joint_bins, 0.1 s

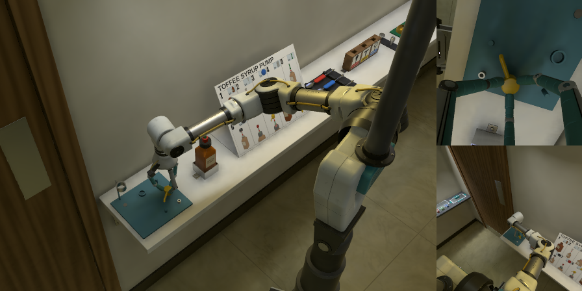R joints 67 8 -90 76 68 -82 90, 594 66 40, 0 -1 -100, 94 -35 1, 22, tips 0 -15 198, 16 10 199, -15 9 199. Torso joints 512. Base. Camera -192 815 1410, 41 -55 -73, -79 -61 1

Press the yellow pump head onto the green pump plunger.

135 132 129 137 134 123 119 11 128 128 128 128 128 128 128 128 128 128 128 128 128
